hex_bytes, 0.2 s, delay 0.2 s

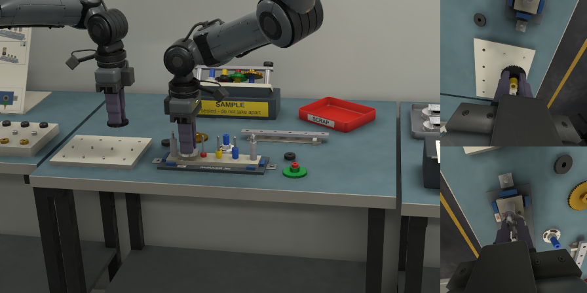R -101 647 1533, 0 100 0, 22 0 98, 17. L -261 583 1570, 0 100 0, -21 0 -98, 18. Base. Camera 693, -2 39 92, 100 4 0

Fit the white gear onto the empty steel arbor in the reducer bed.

800800804800800800A31800800800800800800FF9800800800
